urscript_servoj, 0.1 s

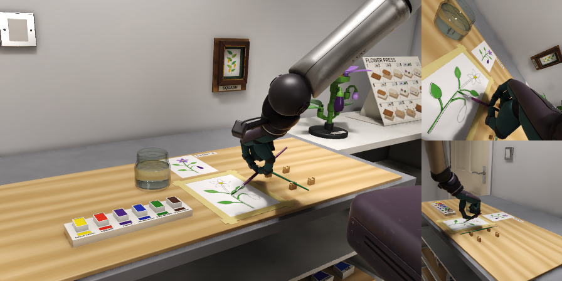R joints 13 46 57 123 68 -54 -86, 463 190 47, 11 -25 -96, 94 33 2, 0, tips 17 37 106, 19 53 109, 7 44 65, -10 42 58, -21 40 53. Torso joints 697. Base. Camera -306 469 359, 94 -20 -28, -19 -98 4
servoj([0.2305, 0.8070, 1.0000, 2.1410, 1.1856, -0.9424, -1.4938])
rq_move(255)
set_thumb([0.017, 0.037, 0.106])
set_index([0.019, 0.053, 0.109])
set_middle([0.007, 0.044, 0.065])
set_ring([-0.010, 0.042, 0.058])
set_little([-0.021, 0.040, 0.053])
set_torso([0.697])
set_base([0.000, 0.000, 0.0000])

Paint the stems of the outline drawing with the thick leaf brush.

servoj([0.2241, 0.8174, 0.9897, 2.1121, 1.1890, -0.9337, -1.5145])
rq_move(254)
set_thumb([0.018, 0.040, 0.105])
set_index([0.020, 0.049, 0.106])
set_middle([0.006, 0.044, 0.065])
set_ring([-0.011, 0.043, 0.057])
set_little([-0.020, 0.040, 0.054])
set_base([0.000, 0.000, 0.0001])
